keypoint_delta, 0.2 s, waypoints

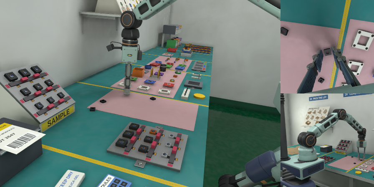R -34 304 883, -1 100 0, -8 0 100, 31. Base. Camera 330, 3 34 94, 100 -8 0

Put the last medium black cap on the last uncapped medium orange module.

R500503500500500500500500500 B500500500
